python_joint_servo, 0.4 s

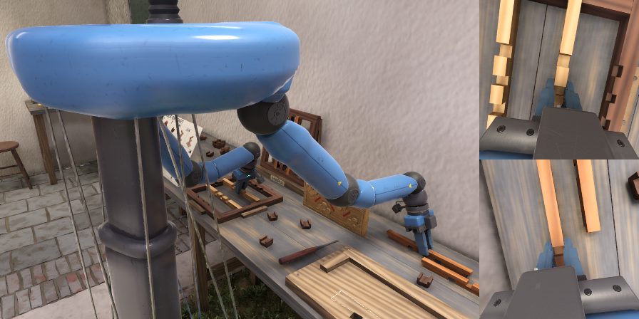R joints 30 39 48 -22 -85 86, 539 -578 21, -16 -34 -93, -91 42 0, 18. L joints -14 27 70 -22 -92 77, 618 170 28, 16 35 -92, 91 -42 0, 17. Torso joints 677. Base. Camera -597 -564 714, 80 48 -36, 51 -86 -1
right.servo_j([0.524, 0.682, 0.831, -0.385, -1.486, 1.508])
right.gripper.move(0.018)
left.servo_j([-0.239, 0.469, 1.215, -0.387, -1.599, 1.344])
left.gripper.move(0.017)
torso.move(0.677)
base.move(0.000, 0.000, 0.000)

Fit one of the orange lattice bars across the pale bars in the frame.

right.servo_j([0.524, 0.684, 0.826, -0.385, -1.484, 1.509])
right.gripper.move(0.000)
left.servo_j([-0.240, 0.469, 1.189, -0.386, -1.575, 1.353])
left.gripper.move(0.000)
